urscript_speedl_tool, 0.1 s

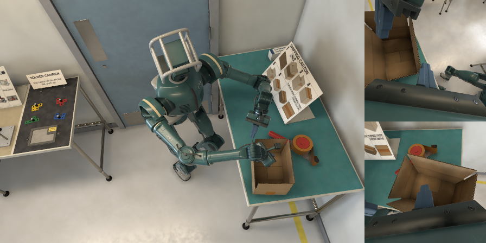R 304 1235 533, 54 80 26, 43 0 -90, 0. L 228 1230 649, -27 81 -53, -89 0 46, 0. Base. Camera 1468, -10 85 52, 99 11 0

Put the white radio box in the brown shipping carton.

speedl(in_tool([0.000, 0.000, 0.000, 0.00, 0.00, 0.00]), a=5) # right
rq_move(254) # right
speedl(in_tool([-0.166, -0.047, -0.190, 0.23, 0.44, -0.27]), a=5) # left
rq_move(162) # left
set_base([0.000, 0.000, 0.00])
